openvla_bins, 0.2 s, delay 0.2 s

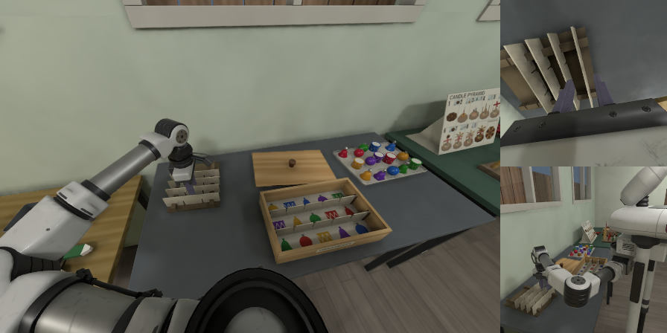R -206 73 596, 0 72 69, 13 68 -72, 35. Base. Camera 583, 0 -72 -70

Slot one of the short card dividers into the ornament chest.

128 128 128 128 128 128 81 128 128 128
